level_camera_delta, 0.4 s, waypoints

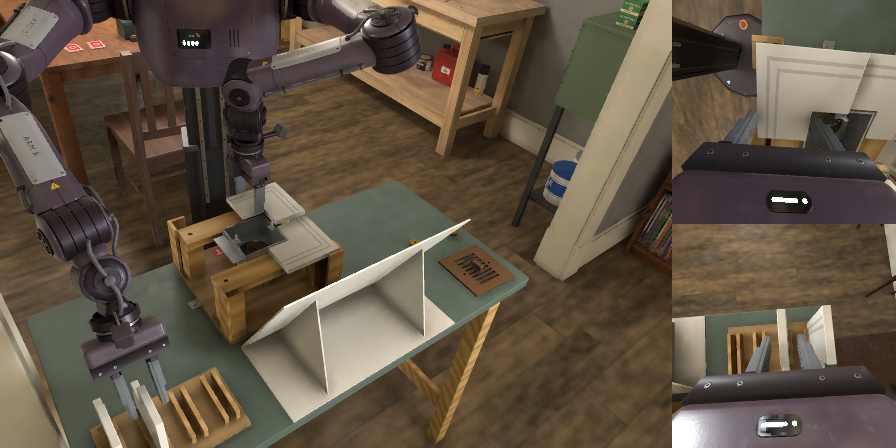R -228 716 433, 30 87 -40, -80 0 -60, 36. L -139 687 931, 0 100 1, 59 0 -81, 76. Base. Camera 846, 5 62 78, 100 -8 0

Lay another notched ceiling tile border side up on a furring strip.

R505511495500500500500 L500500500500500500489 B500500500
